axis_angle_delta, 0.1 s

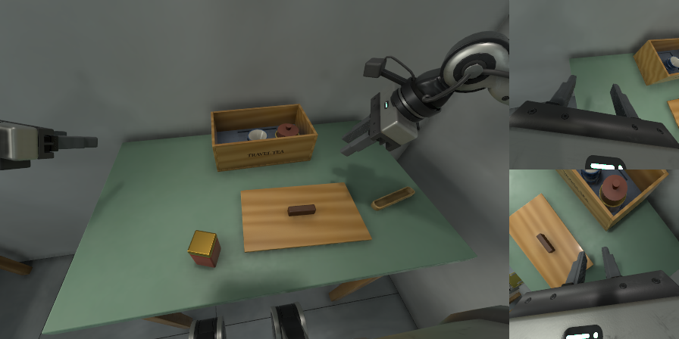R 411 -260 128, 30 35 -89, 88 -46 12, 29. L 473 294 158, 71 -29 -64, -38 -93 0, 64. Base. Head -9 49. Camera 117 -12 416, 65 -10 -75, -15 -99 0

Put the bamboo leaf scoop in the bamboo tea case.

right position: -1.9 -2.6 -0.1; rotation: -0.29 0.20 0.94 9.6; gripper: 2.5
left position: 0.0 0.0 0.0
base: 0.0 0.0 0.0
